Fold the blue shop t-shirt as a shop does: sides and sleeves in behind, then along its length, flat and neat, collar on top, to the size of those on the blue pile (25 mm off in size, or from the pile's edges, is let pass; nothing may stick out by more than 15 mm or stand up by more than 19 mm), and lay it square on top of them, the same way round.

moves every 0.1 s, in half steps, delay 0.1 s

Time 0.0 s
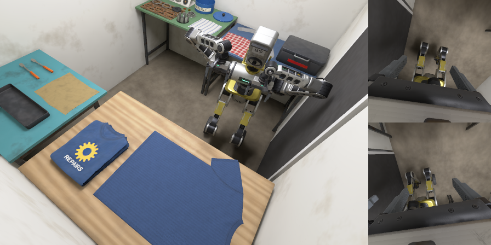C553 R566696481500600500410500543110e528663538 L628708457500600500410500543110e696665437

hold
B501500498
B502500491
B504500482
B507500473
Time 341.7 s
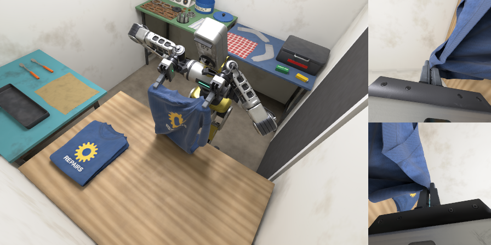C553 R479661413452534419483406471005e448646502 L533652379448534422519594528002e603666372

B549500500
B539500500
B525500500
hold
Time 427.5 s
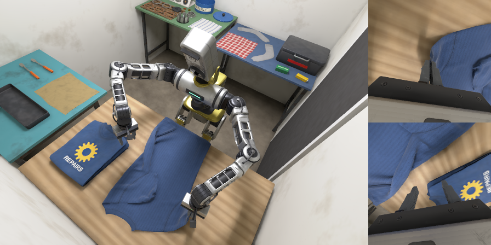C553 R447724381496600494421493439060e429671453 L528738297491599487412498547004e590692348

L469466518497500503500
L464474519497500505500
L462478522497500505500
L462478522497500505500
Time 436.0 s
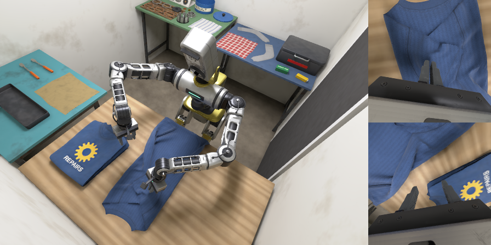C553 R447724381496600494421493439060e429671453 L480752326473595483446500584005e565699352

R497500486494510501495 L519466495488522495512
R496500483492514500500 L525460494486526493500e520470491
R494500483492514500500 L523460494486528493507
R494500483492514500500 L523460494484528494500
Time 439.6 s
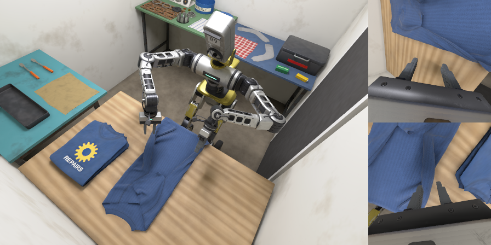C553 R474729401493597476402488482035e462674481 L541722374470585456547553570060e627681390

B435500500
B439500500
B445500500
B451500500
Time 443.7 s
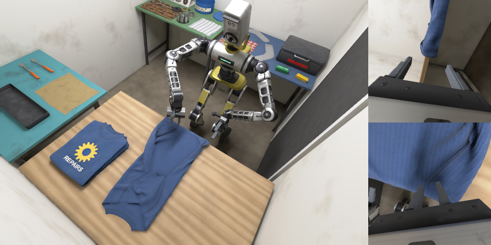C553 R508754431500598479400500501032e497688513 L573768426444500417500600500086e655727441

hold
hold
R500508500504502499500
R500518500508502498500
R500524498508500498500
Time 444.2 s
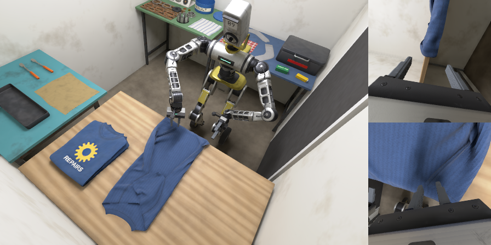C553 R508756431500598482400500502032e499690511 L573768426444500417500600500086e655727441

R499522496508500500500
R498522499510500500500
R500522498508500500500
hold
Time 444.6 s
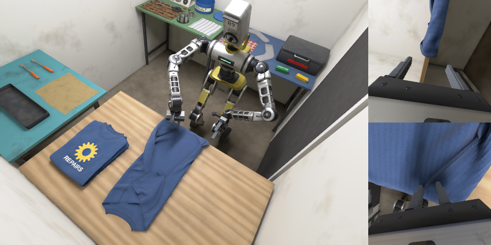C553 R508761430500599488400501502032e502693508 L573768426444500417500600500086e655727441

R500504500502500500500
hold
hold
hold
R502504500500500502500
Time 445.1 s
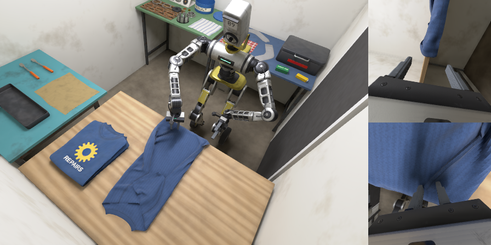C553 R508762430501599489400501502032e504694507 L573768426444500417500600500086e655727441

R502508500
R502508500
hold
hold
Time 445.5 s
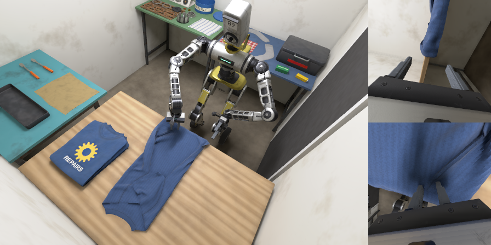C553 R508763430500599490400500502032e504694507 L573768426444500417500600500086e655727441

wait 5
R498502500500500500493
R496502501500500500490
R494502500
R496500499500500500494
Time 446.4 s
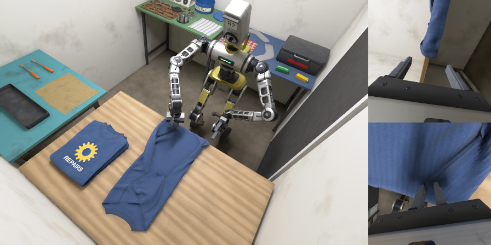C553 R508763430500599490400500502022e504694507 L573768426444500417500600500086e655727441

R496500501
R496502501500500500497
R494502500
R496502499500500500496
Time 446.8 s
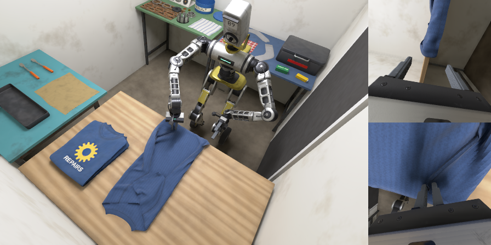C553 R507763430499599490400500502013e504695507 L573768426444500417500600500086e655727441

R496502501
R496500501500498500497
R494500500
R494502500
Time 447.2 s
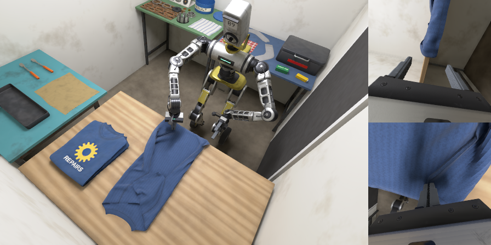C553 R505763430499599490400500501003e504695507 L573768426444500417500600500086e655727441

R496502501
R496500501
hold
hold
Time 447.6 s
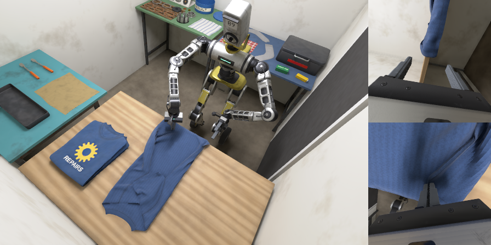C553 R505763430500599490400500501003e504695507 L573768426444500417500600500086e655727441

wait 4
R502492501
R505482503500498500500
R507478504
R509478504500498500500
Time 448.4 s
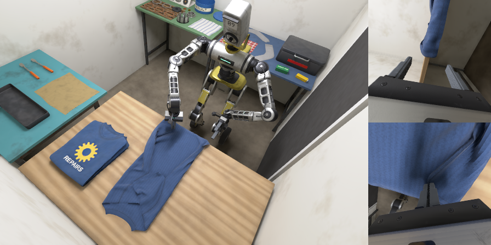C553 R505760431500599490400500500003e503694508 L573768426444500417500600500086e655727441

R509478504
R509478504500496500500
R514480505500494500500
R518482506500492500500
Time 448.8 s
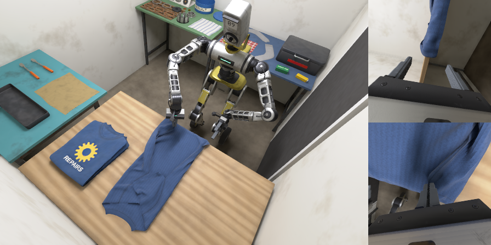C553 R508755432500599489400499497003e501690509 L573768426444500417500600500086e655727441

R518484508500492498500
R518484508500490498500
R520486507500490500500
R522486507500490500500
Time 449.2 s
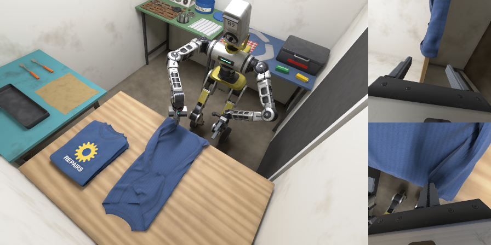C553 R511752434501599489400500491003e500689510 L573768426444500417500600500086e655727441

R520484505502492500500
R520486505502492500500
R522494505500490500500
R521500503500490500500e503492497
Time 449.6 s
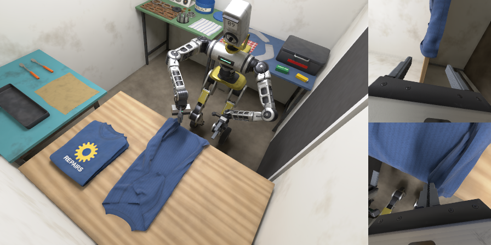C553 R517749435502599490401500483003e499687511 L573768426444500417500600500086e655727441

R521504503500490500500
R523504502500490500500
R521506503500492500500
R523506500500492500500
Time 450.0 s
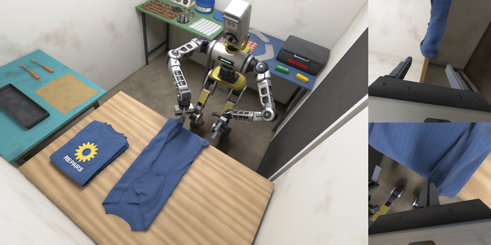C553 R521750436502599490403500476003e500686510 L573768426444500417500600500086e655727441

R518510500500494500500
R512514499500496498500
R508516498500496498500
R508516498500496500500
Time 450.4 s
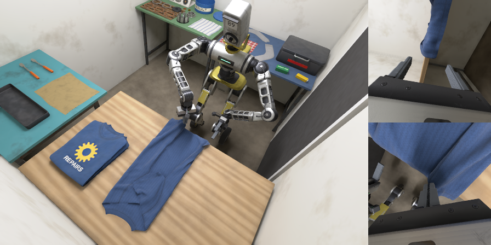C553 R524753436503599490404500473003e501688509 L573768426444500417500600500086e655727441

R508516498
R506514499500498500500
R504510499500498500500
hold
